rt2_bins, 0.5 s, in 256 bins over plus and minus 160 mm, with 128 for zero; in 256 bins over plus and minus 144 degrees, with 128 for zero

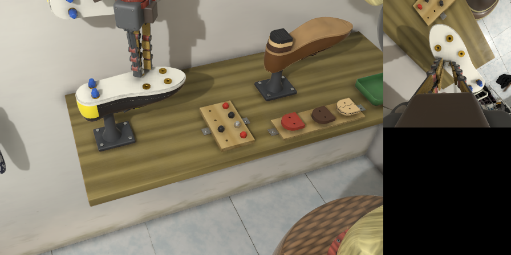R 675 144 192, 0 0 -100, -74 67 0, 23. Camera -60 391 787, 61 -32 -72, -45 -89 1

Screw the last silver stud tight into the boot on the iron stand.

0 116 120 153 128 128 143 204
